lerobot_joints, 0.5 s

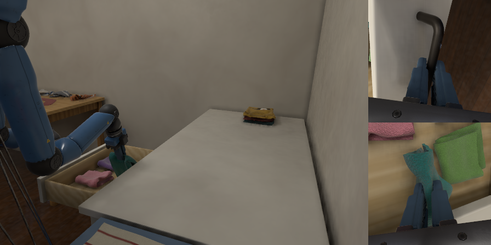R joints -26 5 105 0 -91 89, 486 -19 817, 29 15 -95, 84 43 33, 13. L joints 40 -9 87 50 -94 -18, 377 244 714, 35 -70 -62, -28 56 -78, 12. Torso joints 651. Base. Camera -40 -989 1287, 65 70 -28, 74 -68 2
{"right_j1.pos": -25.7, "right_j2.pos": 4.6, "right_j3.pos": 105.0, "right_j4.pos": 0.4, "right_j5.pos": -90.6, "right_j6.pos": 89.0, "right_grip.pos": 13, "left_j1.pos": 40.3, "left_j2.pos": -8.6, "left_j3.pos": 87.3, "left_j4.pos": 49.8, "left_j5.pos": -93.7, "left_j6.pos": -17.5, "left_grip.pos": 13, "t1.pos": 650.9, "forward.pos": 0.0, "left.pos": 0.0, "turn_left.pos": 0.0}

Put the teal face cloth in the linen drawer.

{"right_j1.pos": -25.6, "right_j2.pos": -2.1, "right_j3.pos": 101.4, "right_j4.pos": 0.5, "right_j5.pos": -90.3, "right_j6.pos": 88.9, "right_grip.pos": 8, "left_j1.pos": 40.3, "left_j2.pos": -8.6, "left_j3.pos": 87.0, "left_j4.pos": 49.1, "left_j5.pos": -93.7, "left_j6.pos": -18.5, "left_grip.pos": 0, "t1.pos": 650.6, "forward.pos": -0.1, "left.pos": 0.1, "turn_left.pos": 0.0}
